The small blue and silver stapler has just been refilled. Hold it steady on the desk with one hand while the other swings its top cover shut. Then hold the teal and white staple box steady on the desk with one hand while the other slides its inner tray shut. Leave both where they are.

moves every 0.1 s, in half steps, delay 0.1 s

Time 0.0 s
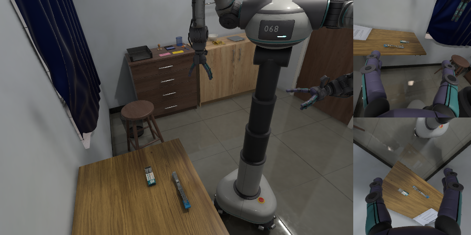C535 R518590452500600500589500454083t500450596i508549597m492549597e523491457 L599599404402519496494489599083t500550596i508451597m492451597e640542379

hold
R496494492500508496500t500504500i500496500m500496500 L496496496
R487484481498520492500t500507500i500493500m500493500 L489490491498498498500
R481478473497528488500t500510500i500490500m500490500 L479484485496496498500
R478474467497530484500t500510500i500490500m500490500 L471478479496496498500
R478474465497532484500t500509500i500489500m500489500 L464472470494496498500
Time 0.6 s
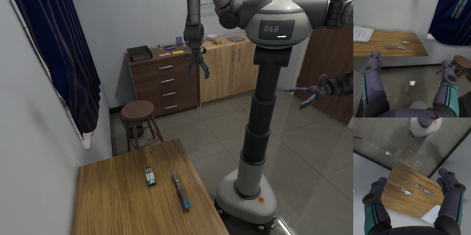C535 R515586447507600498580493441070t500459596i508540597m492540597e520491464 L595596402402520494492491599083t500550596i508451597m492451597e639539379

R478474467497534484500t500507500i500489500m500489500 L458466464492494496500
R478474467497534484500t500506500i500489500m500489500 L454464462492494496500
R478476467495532486500t500505500i500491500m500491500 L454464464492494496500
R478476467495532486500t500506500i500496500m500496500 L454466464492492496500
R478476467497532484500t500507500i500497500m500497500 L454466462492492496500
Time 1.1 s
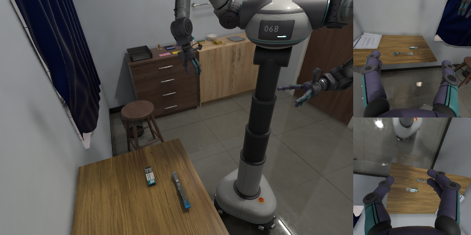C535 R509579437520597491556481419045t500469597i508526597m492526597e515493472 L583587392403523487487499599083t500550596i508451597m492451597e634526380

R478478467497532484500t500501499i500496499m500496499 L454466462492494496500
R478478469497534486500t500512498i500486497m500486497 L454468462492494496500
R478480469497534486500t500499500i500499500m500499500 L454468462492492496500
R478480467497532484500t500502500 L452468462492492496500
R478480467497532484500 L452470460492492494500
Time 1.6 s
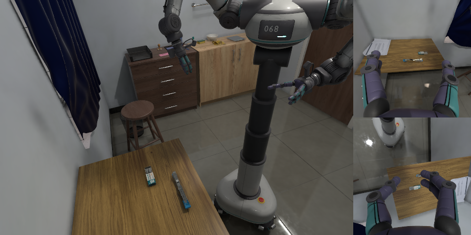C535 R503573428530593480524472407031t500476596i508518596m492518596e512496473 L570578381405525479480507598083t500550596i508451597m492451597e629515383

R478482467495534484500 L452472460492492494500
R478482467495534486500i500502500m500502500 L452474462492494496500
R478484469497532486500 L452474464492494496500
R478484467497532484500 L456476464492494496500
R478484467497532484500 L456478464492494496500
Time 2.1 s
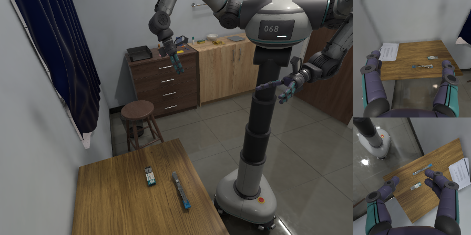C535 R496568418535588467489469406036t500476596i508523597m492523597e509499471 L557571370408527471475516595083t500550596i508451597m492451597e621510388

R478486467497532486500 L456480466492494496500
R478486467495534486500 L458480468494494496500
R478486469495534484500 L460482470494494498500e469500514
R478488469497532484500 L462482470492494498500
R478488467497532484500 L462484472494494496500
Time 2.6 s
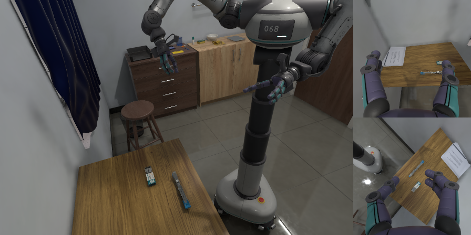C535 R490564409535581453456470416036t500476596i508523597m492523597e507503467 L545565361411527464470523592083t500550596i508451597m492451597e614509391

R480488467497534486500 L464486472494494496500
R480488467497534486500 L467486474494494498500
R480488467495532484500 L467486476494496498500
R478490469495532484500 L469486476494496496500
R478490469497532486500 L471488475494496496500
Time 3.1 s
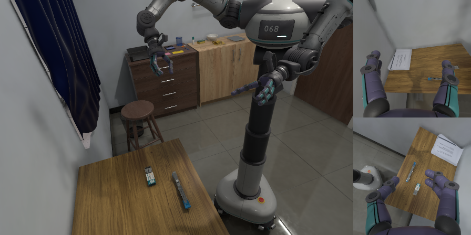C535 R484561399529575440428477435036t500476596i508523597m492523597e507506463 L535561353413527458466530589083t500550596i508451597m492451597e607512393

R482490471497530486500 L475490481496496498500
R485490473497528488500 L483494487498496500500
R489494483498520492500 L492496492498498500500
hold
R500498500 L500498500
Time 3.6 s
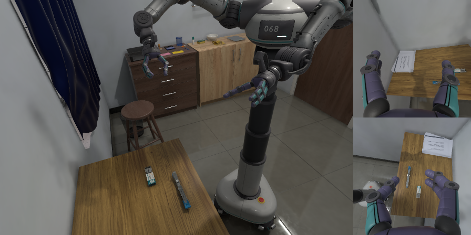C535 R480559393522571433412484455036t500476596i508523597m492523597e507508459 L530560349415527455464533587083t500550596i508451597m492451597e603515394

R500498500500500500500
hold
hold
R500502502 L500502502
R500506502e502506498 L500506502e498506502
R502512500e502512498 L500512500e498512502
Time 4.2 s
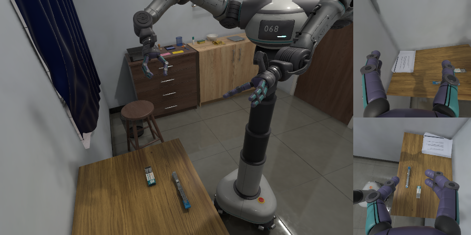C535 R479559393522571433412484455036t500476596i508523597m492523597e507508459 L530560349415527455464533587083t500550596i508451597m492451597e603515394

R502518500e502520498 L500518500e500518502
R500524500e500526500 L502524500e500526500
R500530500e500532500 L502530500e502532500
R500536502e500538500 L500536502e500536500
R502542502e500542500 L500542502e500542500
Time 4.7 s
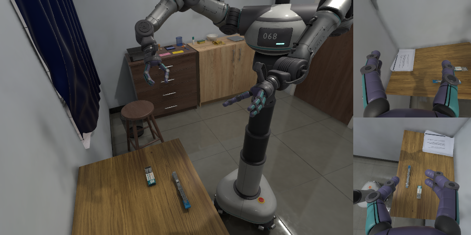C535 R479566393522571433412484455036t500476596i508523597m492523597e507514458 L530567349415527455464533587083t500550596i508451597m492451597e603521394

R500548500e498546500 L500546500e500546500
R500552500e496548498 L500552500e498550498
R500548500e498544498 L500550500e498546498
R502538500e500538500 L500538500e500538500
R502534502e500538500 L502534502e500536502
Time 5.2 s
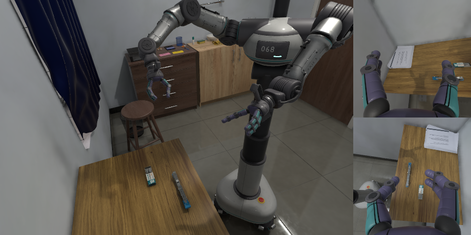C535 R479580393522571433412484455036t500476596i508523597m492523597e507527458 L530580349415527455464533587083t500550596i508451597m492451597e603534394

R500540502e500542500 L502540502e500540500
R500542500e500542498 L500542500e500542500
R500538500e500540500 L500538500e500540500
R502538500e500540500 L500540500e500540500
R502538500e500540500 L500538500e500540500
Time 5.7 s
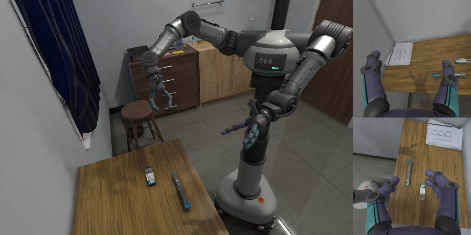C535 R479591393522571433412484455036t500476596i508523597m492523597e507538458 L530591349415527455464533587083t500550596i508451597m492451597e603545394

R500540500e500540500 L500540502e500540500
R500540502e500540500 L500540502e500538500
R500538502e500540500 L502538500e500538500
R502540500e500542500 L502540500e500540500
R502540500e500542500 L500540500e500542500
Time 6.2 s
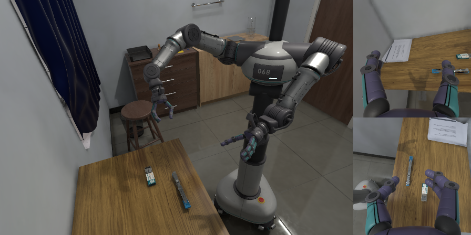C535 R479602393522571433412484455036t500476596i508523597m492523597e507549458 L530603349415527455464533587083t500550596i508451597m492451597e603556394

R500542500e500542500 L500542500e500542500
R500540500e500542498 L500540500e500540500
R500538500e500540500 L500538502e500540500
R500538502e500540500 L500538502e502538500
R500540502e500540500 L502540500e500540500
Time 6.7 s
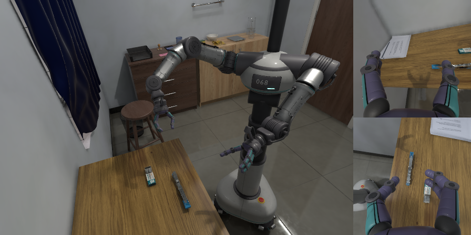C535 R479613393522571433412484455036t500476596i508523597m492523597e507561458 L530614349415527455464533587083t500550596i508451597m492451597e603568394

R502540500e500540500 L502540500e500540500
R502538500e500540500 L500538500e500540500
R500540500e500542500 L500540500e500542500
R500542500e500544500 L500542500e500542500
R500542500e500542500 L500542500e500542500
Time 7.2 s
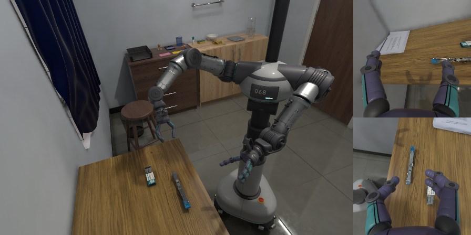C535 R480625393522571433412484455036t500476596i508523597m492523597e507572458 L530626349415527455464533587083t500550596i508451597m492451597e603579394

R500538502e500540500 L500538502e500538500
R500538502e500540500 L500538502e500538500
R502538500e500540500 L500540500e500540500
R502538500e500540500 L500538500e500540500
R500540500e500542500 L502540500e502540500
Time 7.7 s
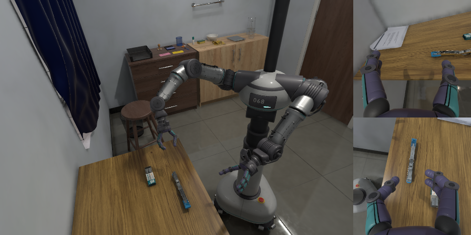C535 R480636393522571433412484455036t500476596i508523597m492523597e507584458 L530637349415527455464533587083t500550596i508451597m492451597e603591394

R500544500e500544498 L502544500e500542500
R500542500e500542498 L500542500e500542500
R500540500e500540500 L500540500e500540500
R500538502e500540500 L500538500e500538500
R500538502e500540500 L500538502e500538500
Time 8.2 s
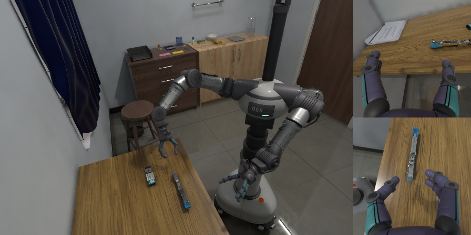C535 R479648393522571433412484455036t500476596i508523597m492523597e507595458 L530649349415527455464533587083t500550596i508451597m492451597e603602394

R502536500e500540500 L500536502e502538500
R502532500e502538500 L500532500e502536502
R500528500e502536500 L502528500e502532502
R500522500e500528500 L502522500e502524500
R500516500e500516500 L500516500e500516500
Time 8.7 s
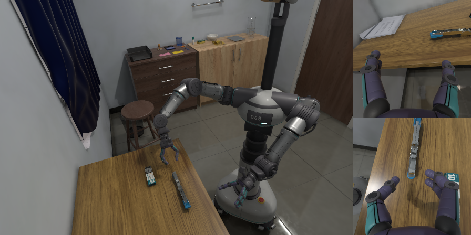C535 R480657393522571433412484455036t500476596i508523597m492523597e507606458 L530658349415527455464533587083t500550596i508451597m492451597e603612394

R500510500e500510500 L500508500e500510500
L500504500
hold
hold
hold
R504512492i500499500m500499500
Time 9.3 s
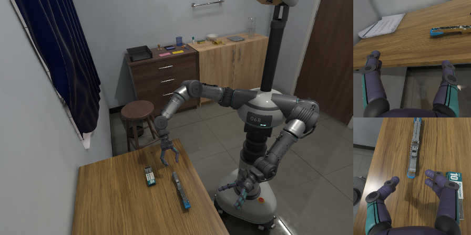C535 R480659393522571433412484455036t500476596i508523597m492523597e507608458 L530659349415527455464533587083t500550596i508451597m492451597e603615394

R507524484t500505499i500496499m500496499
R507528480t500501500i500498500m500498500
R505530482t500503500i500497500m500497500
R505528484t500499500i500501500m500501500
R505526488t500501500i500499500m500499500
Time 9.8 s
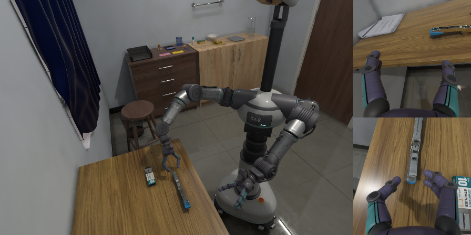C535 R481665389522571433412484455031t500478596i508521597m492521597e507612455 L530659349415527455464533587083t500550596i508451597m492451597e603615394

R504520492t500504500i500495500m500495500
R502514496i500495500m500495500
R502508498t500504500i500495500m500495500
Rt500504500i500495500m500495500
Rt500504500i500496500m500496500
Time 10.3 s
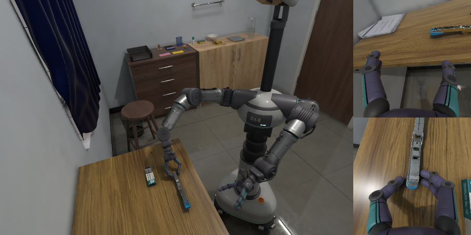C535 R482670386522571433412484455023t500482596i508516597m492516597e506616453 L530659349415527455464533587083t500550596i508451597m492451597e603615394

Rt500501500i500499500m500499500
Rt500506499i500496499m500496499
R502500502500498500500t500510497i500492498m500493498 L498502500
R504500506500492500500t500509497 L492508496
R508500508500484500500t500508497i500492498m500492498 L488514495
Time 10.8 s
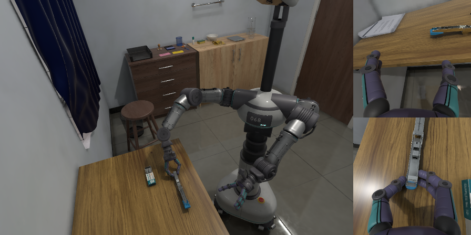C535 R482670386522571433413484454013t500488595i508512596m492512596e506615453 L530660349415527455464533587083t500550596i508451597m492451597e603615394

R513500509502478500500 L486514495500500498500
R515500511502476500500t500505498i500495498m500494498 L484514495
R515502509500476500500t500502499i500498499m500496499 L484514493
R515502509500476500500t500501500i500499500m500497500 L484512493
R514502507500478500500i500499500m500498500 L486510495
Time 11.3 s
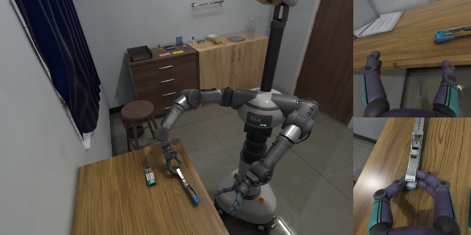C535 R485669389535571439423484438010t500489595i508511596m492512596e506617452 L525664347415528455464533587083t500550596i508451597m492451597e600622394

R512502505500482498500m500497499 L488508497
R510502505500486498500t500499500m500497499 L490508499
R506502504500492500500m500498499 L494504498
R504502502t500498501i500499500
L500500500
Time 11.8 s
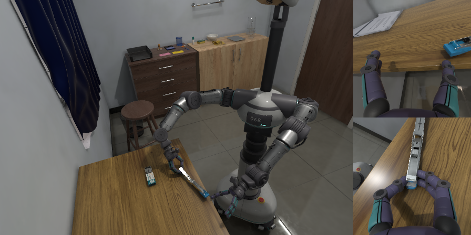C535 R488669390544570444433484427011t500489595i508512597m492512597e505619452 L522666346415528455464533587083t500550596i508451597m492451597e598627393

Rt500500501i500498499
hold
Rt500499501i500499500 L496500498498502506500
Rt500498500i500499500 L488500493493504516500
Rm500498500 L483500491489506521500
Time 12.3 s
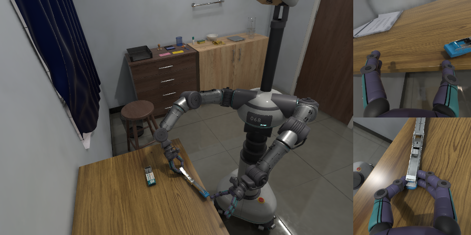C535 R488669391544571444433484427011t500490595i508512597m492513597e505619452 L522666346414526455464533587083t500550596i508451597m492451597e599628393

L484500495489506519500
R500502500 L486492501493504514500
Rt500500501i500498499m500497499 L490478507
Rt500501500i500497499 L491462513
Rm500497499 L489448517498500500500
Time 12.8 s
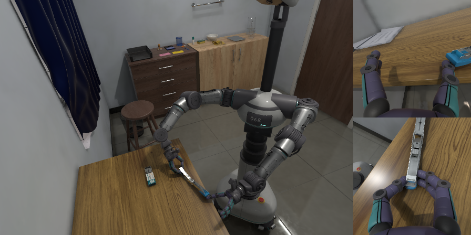C535 R488669390544571444433484427012t500489595i508512597m492512597e505619452 L518664345410510457463534586083t500550596i508451597m492451597e597637393

L483440525496502498500
Rt500499501i500499500m500498500 L476438535496504498500
L466450548494506498500
L461476560494506498500
L459496564494504498500e475492529
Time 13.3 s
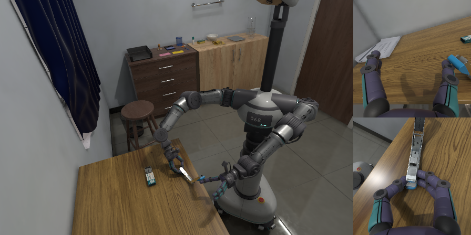C535 R488669390544571444433484427012t500489595i508512597m492512597e505619452 L512649354409510460466538586083t500550596i508451597m492451597e595624397

Rt500498500 L461506560494504498500e477506523
Rm500498499 L465510554494504498500e481514517
L468514546494504498500e483520515
Ri500499500m500499500 L474518535496504500500e485526513
Rt500500501m500498500 L479520529496504500500e490530505
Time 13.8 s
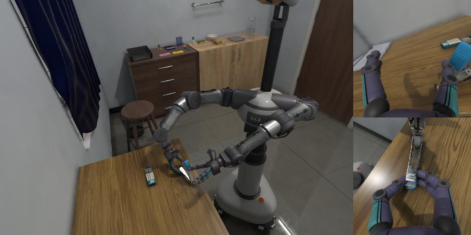C535 R488669390544571444433484427012t500488595i508512597m492512597e505619452 L501650369408509463470543585083t500550596i508451597m492451597e589626404

Rt500501500i500497499m500497499 L483520521e496530502
R502502500i500497499 L489518515e494528500
Ri500498499 L493516510e496524500
Rt500499501m500498500 L496514506e498520498
R500502500i500499500 L498508504
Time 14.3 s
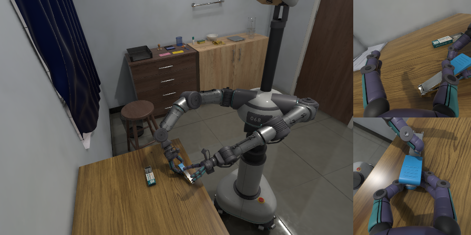C535 R488669390544570444433484427011t500489595i508511597m492512597e505619452 L497656375407508464471545585083t500550596i508451597m492451597e587633405

hold
L500502502
Rt500499500m500498499
Lt500502499
Ri500499499m500499499 L502496502
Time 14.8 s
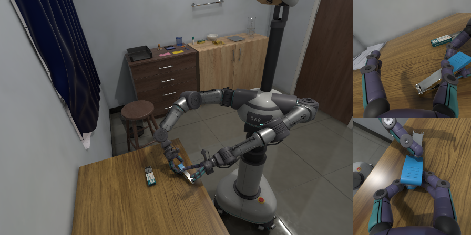C535 R488669390544570444433484427012t500489595i508512597m492512597e505619452 L497657375407508464471545585083t500548597i508451597m492451597e587635405

Rt500498501 L510486503t500503499
R498502498500504500500 L518478505498502498500e521470475
R492500496500512500500t500501500i500497499m500496499 L525482513498506498500t500501500e527468471
R488500495500520500500t500503499i500496499m500495499 L529488521500510500500t500499500
R484502493500526500500t500504499 L527492525500512498500
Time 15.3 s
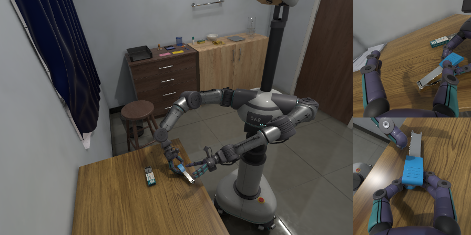C535 R487669390542570443430485430012t500488595i508512596m492512596e505619452 L500654377406509466473546585083t500551596i508451597m492451597e591629400

R481502489500530500500 L521496527498514498500
R481502489500530502500t500503500i500498500m500498500 L516502529498516498500
R483502489500526502500t500502500i500499500m500499500 L509508528500516498500
R487502491500520500500t500501500 L505510522500514498500
R492502494500514500500m500499500 L503508514500508498500
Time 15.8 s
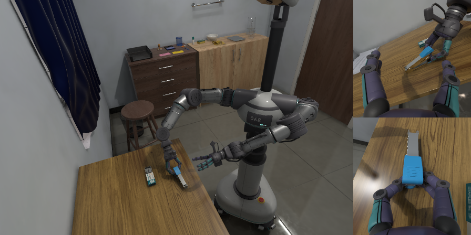C535 R483669387526571434415484449011t500488596i508511597m492511597e506616453 L506653385403510479486547587083t500550596i508451597m492451597e597624395

R496502496t500500499i500500499m500499500 L500504508
Rt500499500i500501500m500501500 L500500502500502500500
L500500500
Rt500499500i500502500m500502499
Rt500498500i500502500m500502500
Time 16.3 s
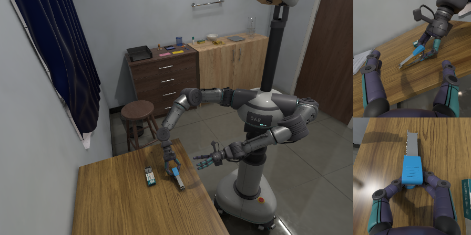C535 R482669387522571433412484454013t500487595i508511596m492512597e506616453 L506654387402511483490547588083t500550596i508451597m492451597e598625395

Rt500494501i500505500m500505500
Rt500490501i500507500m500507500
Rt500489501
Rt500489501m500504500
Rt500496500
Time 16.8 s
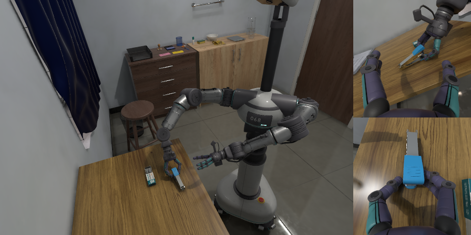C535 R481670386522571433412484455027t500479596i508518596m492518596e506616453 L506655387402511483490547588083t500550596i508451597m492451597e598625395

hold
Rt500499501
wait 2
R501488512500504500500t500495500i500505500m500505500
R497478524498510500500t500490500i500508500m500508500
R487472529496520500500t500490500i500511500m500511500
R475472525496528500500t500490500i500512500m500512500
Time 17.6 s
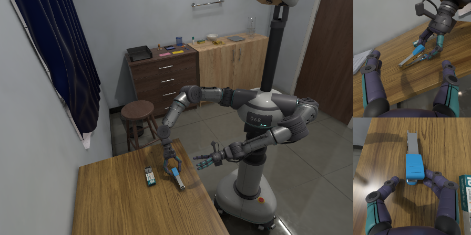C535 R481667389520570432411484458038t500474596i508523596m492523597e506612456 L506655387402511483490547588083t500550596i508451597m492451597e598625395

R469476518496532500500t500493500i500510500m500510500
R468482510496534500500i500507500m500507500
R468486504494536500500
R470488502494536500500
R470492502496536498500
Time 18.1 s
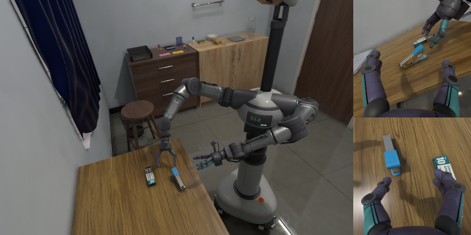C535 R473661393498567426402483488061t500463596i508536597m492536597e507606462 L506655387402511483490547588083t500550596i508451597m492451597e598625395

R472494499496536500500
R472494497494536500500
R474496497494536500500
R476498497494536500500
R476498495494536500500
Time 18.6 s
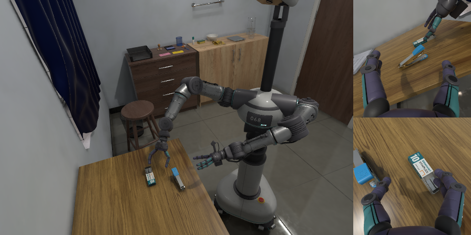C535 R464660393472564428404484523061t500463596i508536597m492536597e508605460 L506655387402511483490547588083t500550596i508451597m492451597e598625395

R476500493496536500500
R476502491496536500500
R477502489494536500500
R477504489494536500500
R475508489496536498500
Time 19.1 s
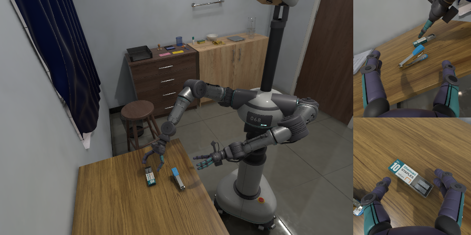C535 R457660391449560439418486555062t500463596i508536597m492536597e512606453 L506655387402511483490547588083t500550596i508451597m492451597e598625395

R475508489496536498500
R477506487494536500500
R479506485494536502500
R483504485494532500500
R487504487496526500500
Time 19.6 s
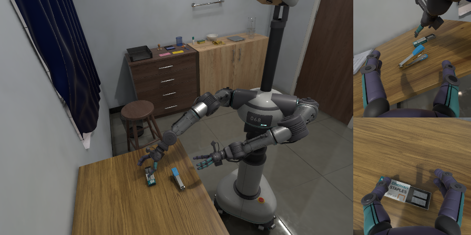C535 R450663388431558457441489580062t500463596i508536597m492536597e525618432 L506655387402511483490547588083t500550596i508451597m492451597e598625395

R492502492498516500500
R498500498
hold
hold
hold
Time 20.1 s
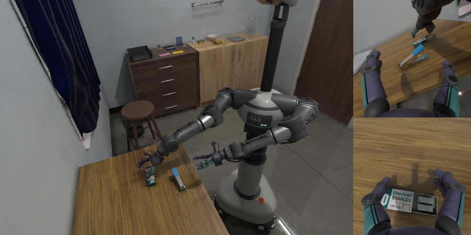C535 R448663386426558465451491587062t500463596i508536597m492536597e528628428 L506655387402511483490547588083t500550596i508451597m492451597e598625395

hold
hold
R498498502
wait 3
R496508492500502502500t500504500i500496500m500497500
R489518485502502502500t500506500i500495500m500495500
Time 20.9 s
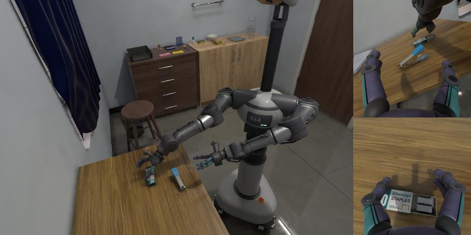C535 R448663386426557465451491587062t500463596i508536597m492536597e527628428 L506655387402511483490547588083t500550596i508451597m492451597e598625395

R489524489t500505500i500495500
R494524494m500496500
R500516500i500498500
R508508506500498500500t500499500i500497500m500498500
R513502509502494496500t500505500i500493500m500494500
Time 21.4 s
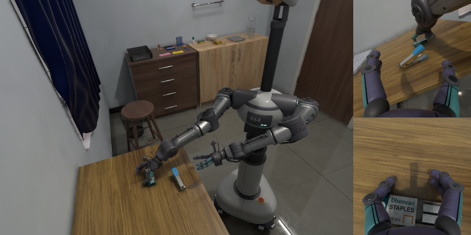C535 R446669384425557466452490587051t500468596i508531597m492531597e524636430 L506655387402511483490547588083t500550596i508451597m492451597e598625395

R519500513504490492500t500501500i500500501m500499500
R525500517505486490500i500502500m500501500
R529498521507482488500i500503500
R534498528509478487500
R538500534507478490500e495428528
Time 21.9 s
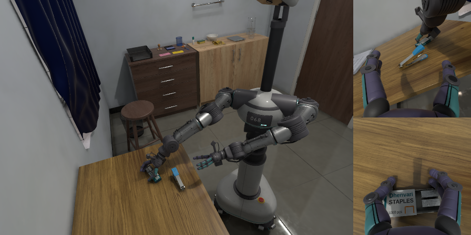C535 R452669388434564461443490581048t500470596i508530597m492529597e526623430 L506655387402511483490547588083t500550596i508451597m492451597e598625395

R542500538506480494500e488426543
R540502542506486496500e462426572
R542504540506494496500e437440599
R546500534504498496500e449460591
R550496527502504496500e479472557
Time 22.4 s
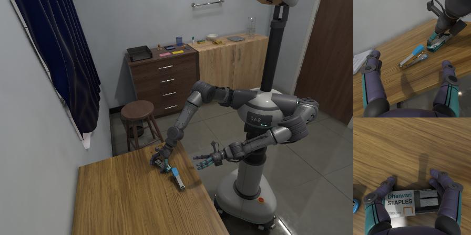C535 R463670398444571456431490572049t500469596i508530597m492530597e518604447 L506655387402511483490547588083t500550596i508451597m492451597e598625395

R551496525502512496500
R549498521502514498500
R545502516504514498500
R539502510502512496500
R528500507502508498500
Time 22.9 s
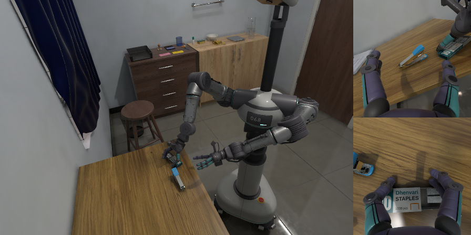C535 R476669405443573463438491578049t500469596i508530597m492530597e517597455 L506655387402511483490547588083t500550596i508451597m492451597e598625395

R514500505
R504500502500502500500
Rt500499500
hold
hold
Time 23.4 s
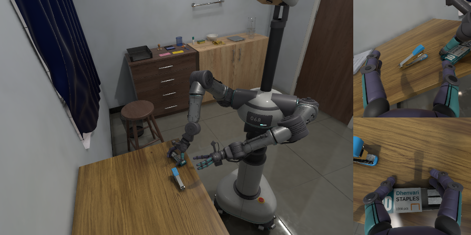C535 R480669405442574466441491580050t500469596i508530597m492530597e519596455 L506655387402511483490547588083t500550596i508451597m492451597e598625395

hold
R502500500
R502500498
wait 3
R498486500
R494472502500498500500t500498500i500502500m500502500 L498500502
